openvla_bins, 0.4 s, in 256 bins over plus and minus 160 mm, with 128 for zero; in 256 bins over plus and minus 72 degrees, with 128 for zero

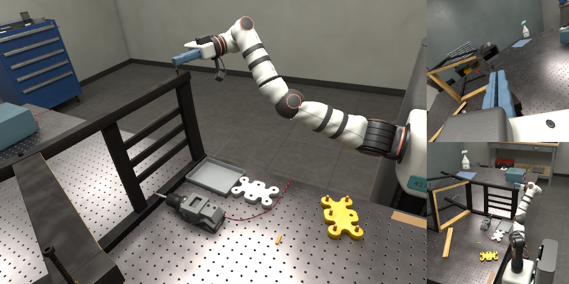R -104 -236 819, -83 42 -36, -51 -31 80, 3. Camera 627, -10 -82 -56

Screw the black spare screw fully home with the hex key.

127 129 126 136 156 141 0
